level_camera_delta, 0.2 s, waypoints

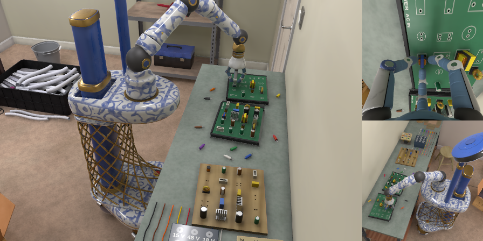R 293 888 1510, 0 100 0, 75 0 -66, 27, tips 0 -22 146, 19 11 146, -19 10 146. Base. Camera 940, 0 61 79, 100 0 0

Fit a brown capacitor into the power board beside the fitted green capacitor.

R498478493500500500497t500501500i497499499m502499499 B500500500
